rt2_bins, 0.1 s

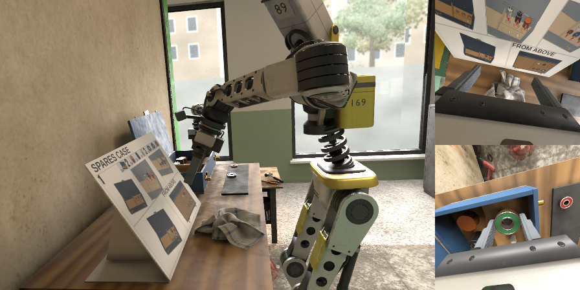R 488 -392 84, 0 0 -100, -100 5 0, 51. L 431 275 181, 42 -2 -91, -5 -100 0, 110. Base. Camera 310 1045 403, 7 -98 -19, -100 -5 -6

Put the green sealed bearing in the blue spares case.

0 128 128 126 128 128 128 160 128 128 128 128 128 128 0 128 128 128
